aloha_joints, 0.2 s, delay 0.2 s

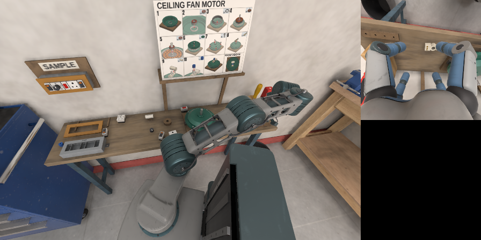R joints 104 46 52 48 -66 67 -71, -306 -538 121, 19 -31 -93, 94 -21 26, 100, tips 0 -59 158, 60 0 157, 0 60 158, -60 0 157. Torso joints 510. Base. Head -78 48. Camera -42 86 701, 14 -66 -74, -98 -21 0
[1.820, 0.795, 0.915, 0.836, -1.157, 1.167, -1.242, 0.63, 0.000, -0.059, 0.158, 0.060, 0.000, 0.157, 0.000, 0.060, 0.158, -0.060, 0.000, 0.157, 0.510, 0.000, 0.000, 0.000, -1.360, 0.831]

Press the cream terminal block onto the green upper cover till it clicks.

[1.831, 0.784, 0.916, 0.836, -1.157, 1.166, -1.240, 0.63, 0.000, -0.059, 0.158, 0.060, 0.000, 0.157, 0.000, 0.060, 0.158, -0.060, 0.000, 0.157, 0.510, 0.060, 0.000, 0.000, -1.358, 0.831]
